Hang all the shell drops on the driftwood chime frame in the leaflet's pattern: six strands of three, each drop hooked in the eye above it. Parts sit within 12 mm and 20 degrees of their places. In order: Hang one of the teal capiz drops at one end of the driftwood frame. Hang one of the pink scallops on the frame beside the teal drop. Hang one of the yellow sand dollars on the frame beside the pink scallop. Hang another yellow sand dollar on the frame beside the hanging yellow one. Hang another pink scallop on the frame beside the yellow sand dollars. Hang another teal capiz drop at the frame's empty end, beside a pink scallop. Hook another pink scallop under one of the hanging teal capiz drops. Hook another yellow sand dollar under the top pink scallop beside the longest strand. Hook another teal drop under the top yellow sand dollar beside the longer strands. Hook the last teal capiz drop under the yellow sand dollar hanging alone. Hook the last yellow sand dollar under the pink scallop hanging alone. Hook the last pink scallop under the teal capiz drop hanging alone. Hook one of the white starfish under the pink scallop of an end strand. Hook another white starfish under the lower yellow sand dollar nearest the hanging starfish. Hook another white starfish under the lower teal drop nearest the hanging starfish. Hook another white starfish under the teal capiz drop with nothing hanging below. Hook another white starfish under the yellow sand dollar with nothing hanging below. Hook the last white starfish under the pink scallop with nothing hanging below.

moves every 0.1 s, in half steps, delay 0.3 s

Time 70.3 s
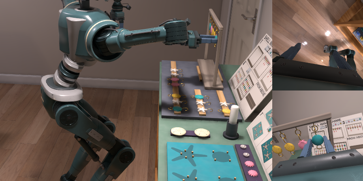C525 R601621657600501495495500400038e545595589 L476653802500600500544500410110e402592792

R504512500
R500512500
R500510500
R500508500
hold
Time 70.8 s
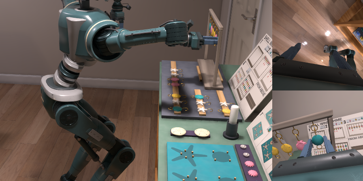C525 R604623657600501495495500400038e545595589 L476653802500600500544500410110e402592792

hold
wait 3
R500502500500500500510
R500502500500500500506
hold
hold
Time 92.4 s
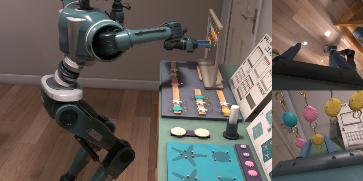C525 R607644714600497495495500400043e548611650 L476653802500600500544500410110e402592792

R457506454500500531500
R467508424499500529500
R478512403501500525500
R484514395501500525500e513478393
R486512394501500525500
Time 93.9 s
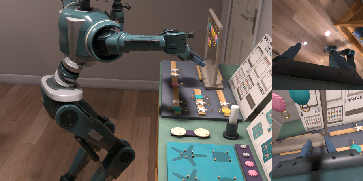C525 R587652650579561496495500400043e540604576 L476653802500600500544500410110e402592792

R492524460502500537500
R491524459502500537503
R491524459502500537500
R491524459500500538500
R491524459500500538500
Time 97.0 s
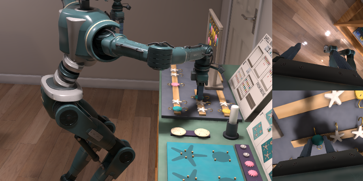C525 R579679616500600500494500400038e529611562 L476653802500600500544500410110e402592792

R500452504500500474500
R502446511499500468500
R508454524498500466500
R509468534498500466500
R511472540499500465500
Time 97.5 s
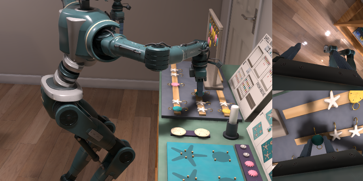C525 R579673617512599500494500400037e525611559 L476653802500600500544500410110e402592792

R510474543499500465500
R510474543498500463500
R510474543497500464500
R509474541498500466500
R509474541499500465500
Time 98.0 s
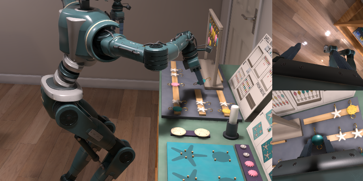C525 R582663626544590498494500400038e526610560 L476653802500600500544500410110e402592792

R509474541499500465500e528484530
R510472546499500465500
R511472556498500466500
R514474569498500466500
R517478584499500468500
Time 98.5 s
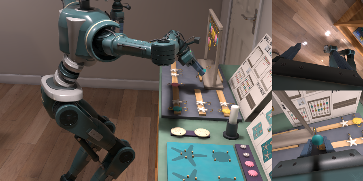C525 R585654639574567496495500400038e535606569 L476653802500600500544500410110e402592792

R516482594498500471500
R516482598498500473500
R517484600499500475500e536494614
R516484601500500474500e525498616
R516484601499500472500e516502613
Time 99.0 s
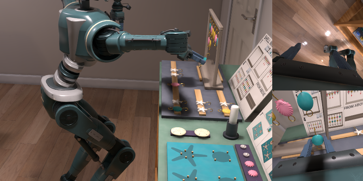C525 R589648659590543495495500400038e547604590 L476653802500600501544500410110e402592792

R516484598499500475500
R517482595499498475500
R520486582499498475500
R526490561499500475500
R527494533498500482500
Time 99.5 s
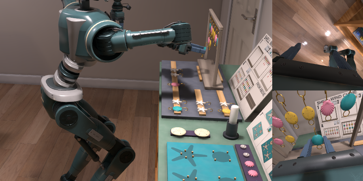C525 R594643687598519494494500400038e553604622 L476653802500600501544500410110e402592792

R524498509499498491500
R516498499
R508500497
hold
hold
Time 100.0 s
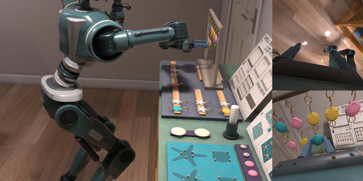C525 R600641701600501495495500400038e552607636 L476653802500600500544500410110e402592792

hold
R506502499
R512502497
R517502497
R518500498
R516504499
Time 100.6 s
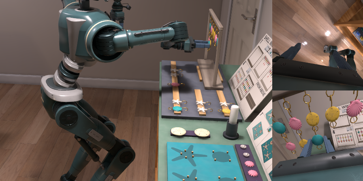C525 R603641700600501495495500400038e552607635 L476653802500600500544500410110e402592792

R509508499
R504512500
R502512499
R498510501
R498508501
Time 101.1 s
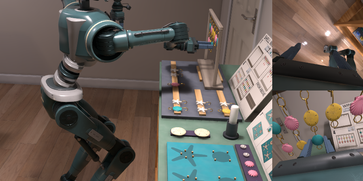C525 R606642700600501495495500400038e552609635 L476653802500600500544500410110e402592792

hold
hold
R500502500500500500500
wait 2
R500502500500500500510
R500502500500500500506
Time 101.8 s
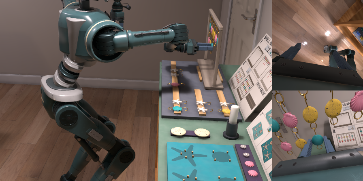C525 R606644700600500495495500400038e552610636 L476653802500600500544500410110e402592792

hold
hold
hold
hold
R484500501501500509500
R466500498500500519500
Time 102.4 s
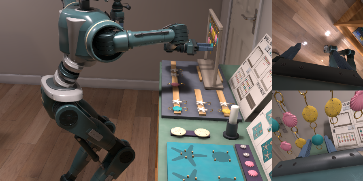C525 R606644700600500495495500400044e552610636 L476653802500600500544500410110e402592792

R457502480500500526500
R455508457501500532500e505480452
R466512430503500531500e505476421
R477514406502500529500
R482516396502500529500
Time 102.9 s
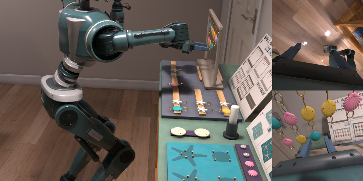C525 R598645697599516495496499400044e553608632 L476653802500600500544500410110e402592792

R482516396501500528500
R481516394501502528500
R481516394502502529500
R481516397500500531500
R477516399500500531500
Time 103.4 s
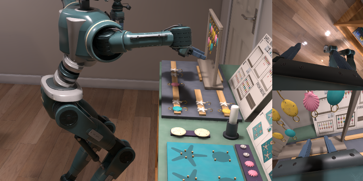C525 R591649668589545496495500400044e550604599 L476653802500600500544500410110e402592792

R471518400501500532500
R465522402501500532503
R459524408501500535500
R455524413502500537500
R452526412502500537500
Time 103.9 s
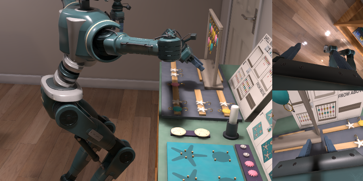C525 R583654640572570497495500400047e534608568 L476653802500600500544500410110e402592792

R452526412501500535500
R452526415499500536500
R452524415500500538504
R451524413502500537500
R451524413500500538505e438532480
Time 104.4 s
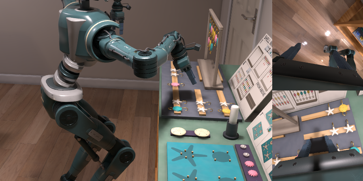C525 R571661618546589498496500400047e516615552 L476653802500600500544500410110e402592792

R452522415499500536500e447528486
R455522420501500535500e454522491
R463518433499500529500
R474512455500500519500
R485506476499500510500
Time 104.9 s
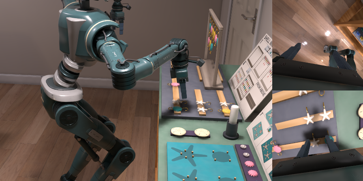C525 R555668592509600500496501400052e494624544 L476653802500600500544500410110e402592792

hold
hold
hold
hold
R498520501500502500500
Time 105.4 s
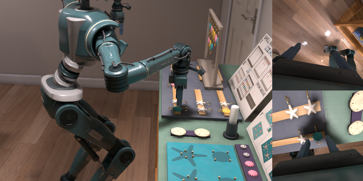C525 R551669586500600501496501400052e491625544 L476653802500600500544500410110e402592792

R495538503
R494538501500502500500
R498528501
R500522500
R500518500
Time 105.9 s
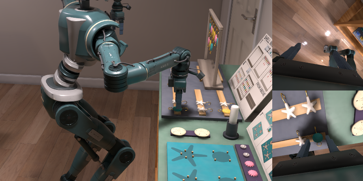C525 R551675586500600500494500400052e490625544 L476653802500600500544500410110e402592792

R500510500
hold
hold
R500506500500500500479
hold
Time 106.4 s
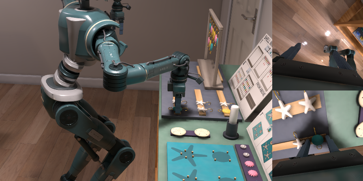C525 R551678586500600500494500400052e490624543 L476653802500600500544500410110e402592792

hold
hold
hold
hold
R499504503503500501493
R500504504503500501504
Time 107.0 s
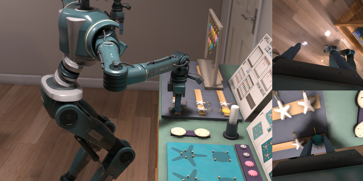C525 R551678586500600499494499400038e490624543 L476653802500600500544500410110e402592792

hold
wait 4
R501488502502500492500e482514497
R502470503501500483500e472518496
R505452511500500474500e474518500
R513446525499500468500
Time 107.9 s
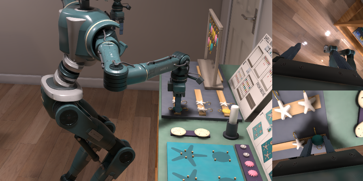C525 R551678586502600500494500400038e489625543 L476653802500600500544500410110e402592792

R531454549498500466500
R544466571498500466500
R550472584499500465500
R549474587499500465500
R550474589499498465500
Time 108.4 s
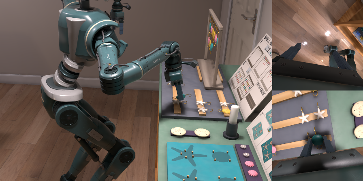C525 R556666595528596498494500400038e487627543 L476653802500600500544500410110e402592792

R552474588499498465500
R552474588499500465500
R552472588499500465500
R551472586499500465500e593460570
R548472585499500465500
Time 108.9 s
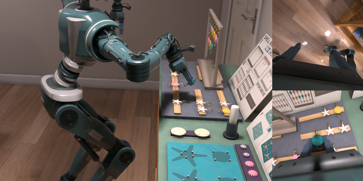C525 R571659618559581497495500400038e509617549 L476653802500600501544500410110e402592792

R545470587499500465500
R540474591499500465500
R535476594499500465500
R527478596498500466500
R522478597498500466500
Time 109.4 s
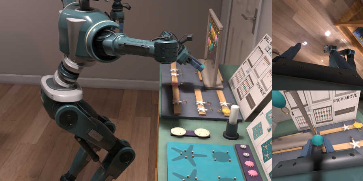C525 R586650645584554496495500400038e539606575 L476653802500600501544500410110e402592792

R521478598499500465500
R521478598499500465500e531500618
R520480593498500466500e519500611
R523482580497500469500
R529488558498500471500
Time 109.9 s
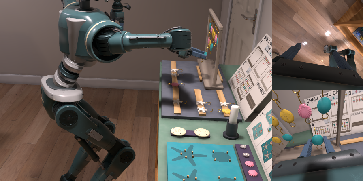C525 R592645670596526495495500400038e551605600 L476653802500600501544500410110e402592792

R528490530499498479500
R524496509499498491500
R515500498
R505502497
R500500500500500500500
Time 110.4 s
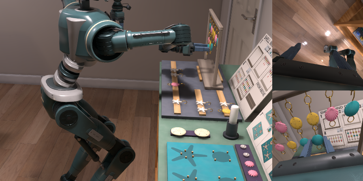C525 R600641686600501495495500400038e554607622 L476653802500600500544500410110e402592792

R500500500
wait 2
R506502501
R513502502
R517502501
R518500498
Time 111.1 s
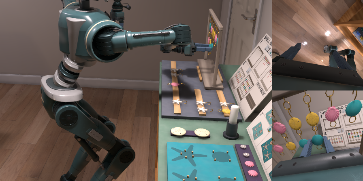C525 R601641686600500495495500400038e554607622 L476653802500600500544500410110e402592792

R513504499
R510508501
R504510500
R500512500
R500512500
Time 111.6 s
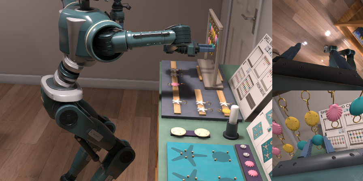C525 R605642686600501495495500400038e554608622 L476653802500600500544500410110e402592792

R500508500
hold
hold
hold
hold
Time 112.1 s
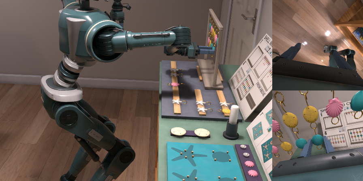C525 R605644686600500495495500400038e554609622 L476653802500600500544500410110e402592792

hold
R500502500500500500510
R500502500500500500506
hold
hold
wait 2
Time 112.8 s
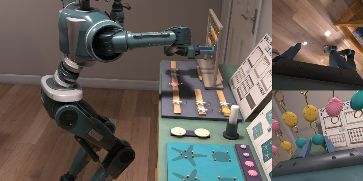C525 R605645686600500495495500400044e554609622 L476653802500600500544500410110e402592792

R484500501501500509500
R467502499502500518500
R457504484500500526500
R455508462501500532500
R463512433502500537500e493480420
R473516411502500537500e484484399
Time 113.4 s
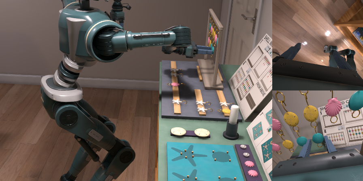C525 R600645685599509495495500400044e554608619 L476653802500600500544500410110e402592792

R477520402502500537500e474490386
R477522399503500538500
R480518399502500537500
R484518402502500537500
R493520405502500537500
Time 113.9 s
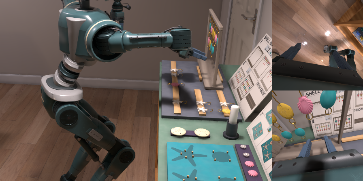C525 R592649667592540496495500400044e550605598 L476653802500600500544500410110e402592792

R503522406502500537503
R516524408502500537500
R524524410502500537504
R527524410501500535500
R527524410501500535500
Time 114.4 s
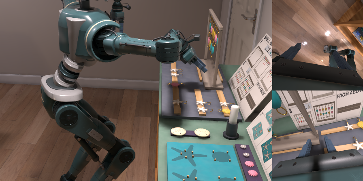C525 R589655637569572497495500400047e531609565 L476653802500600500544500410110e402592792

R527524410502500537500
R527524410500500538503
R527524410499498536500
R527524410501498535500
R527522410501500535500e522486520
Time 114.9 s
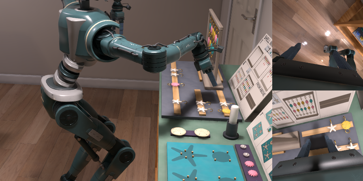C525 R595661614543590498495501400048e523612558 L476653802500600500544500410110e402592792

R525520416501500535500
R522514432500500526500
R513514452500500519503
R506506475499500510500
R502502492
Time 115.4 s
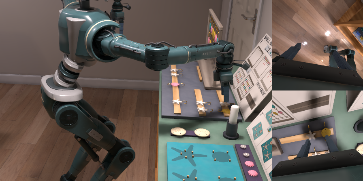C525 R602668588506600501495501400051e529610563 L476653802500600500544500410110e402592792

hold
hold
hold
R497520499
R493538497500502500500
R495538496
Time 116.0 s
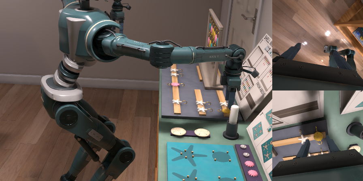C525 R603669583500600501495500400054e531610564 L476653802500600500544500410110e402592792

R499528498
R500522500
R500518500
R500510500
R500504500
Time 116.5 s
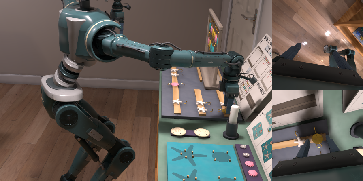C525 R602677583500600500494500400054e530612564 L476653802500600500544500410110e402592792

hold
R500504500500500500477
hold
hold
hold
hold
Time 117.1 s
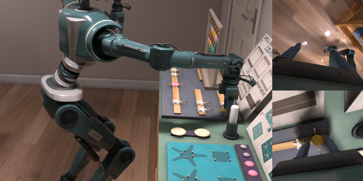C525 R602679583500600500494500400051e531612564 L476653802500600500544500410110e402592792

hold
R498504501502500499493
R499504503502500499504
hold
hold
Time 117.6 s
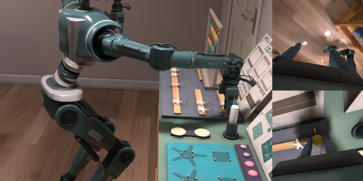C525 R602679583500600500494500400037e531612564 L476653802500600500544500410110e402592792

R500504500
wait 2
R500486500500500493500
R499468503499500484500
R496450512500500474500
R492444526499500468500
R487454551498502466500
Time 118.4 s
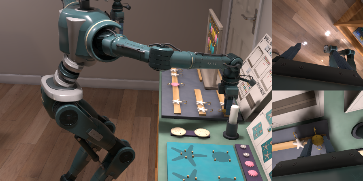C525 R602677583504600500495500400037e528612561 L476653802500600500544500410110e402592792

R481466575499502465500
R477472587499500465500
R474476591499498465500
R474476591499498465500
R474474591499500465500
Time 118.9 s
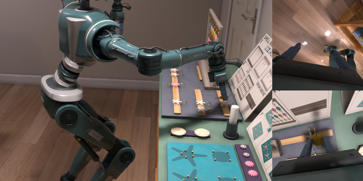C525 R599666594532595498494500400037e519614555 L476653802500600500544500410110e402592792

R474476591501500467500
R473476590499500468500e538480531
R473474590498500466500
R477472587499500465500
R481476587499500465500
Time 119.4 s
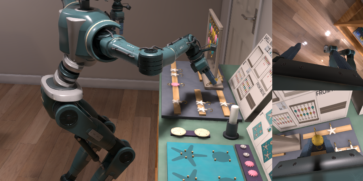C525 R592658622565576497495500400037e524612558 L476653802500600500544500410110e402592792

R490476582498502466500
R500476575498502466500
R509478572498500463500
R516478568498500463500e546496582
R518478564499500465500e538496587
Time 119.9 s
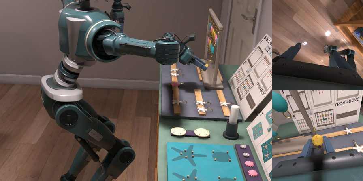C525 R588651644585553496495500400037e538608572 L476653802500600501544500410110e402592792

R520478566499500465500
R520480563497500464500
R524482551498500466500
R529486539498500471500
R527492521499500479500
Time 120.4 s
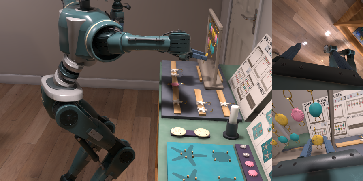C525 R593644664598517495495500400037e551608600 L476653802500600501544500410110e402592792

R522496505500500488500
R513500499
hold
hold
R500500500
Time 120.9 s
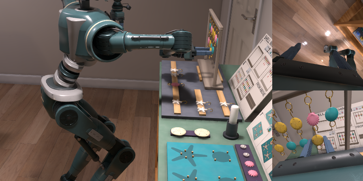C525 R599641671600497495495500400037e553610607 L476653802500600500544500410110e402592792

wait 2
R507500500
R513500502
R516500499
R516502499
R516504499
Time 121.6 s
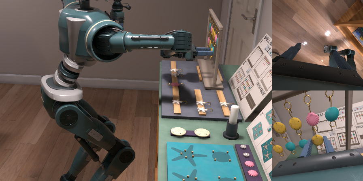C525 R601641671600497495495500400037e553610607 L476653802500600500544500410110e402592792

R512508500
R504510500
R500512500
R498510501
R498508501
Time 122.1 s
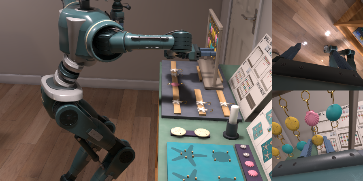C525 R604642671600497495495500400037e553610607 L476653802500600500544500410110e402592792

hold
hold
hold
hold
hold
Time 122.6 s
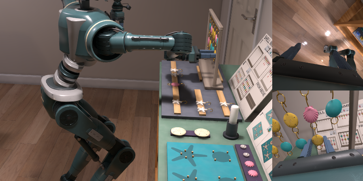C525 R604644671600496495495500400037e553612607 L476653802500600500544500410110e402592792

R500502500501500502510
R500502500501500502506
R500502500500500500500
R500500500
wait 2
R484500501501500509500
